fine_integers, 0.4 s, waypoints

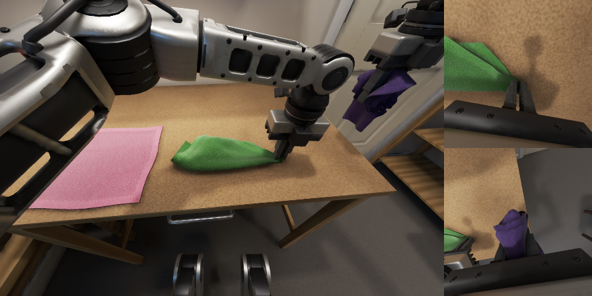R 446 -351 250, 0 -1 -100, 9 -100 1, 23. L 373 -153 127, 1 4 -100, 0 -100 -4, 7. Base. Head 0 47. Camera 119 0 424, 68 0 -73, 0 -100 0
44562,-35148,25001,31289,1447,-71,2277,37310,-15321,12677,-31061,39,-90,724,0,0,0,2,8204

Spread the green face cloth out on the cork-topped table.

44582,-35152,24998,31288,1471,-77,1980,38757,-14711,20971,-32098,48,-2139,751,-7,-4,1,7,8202
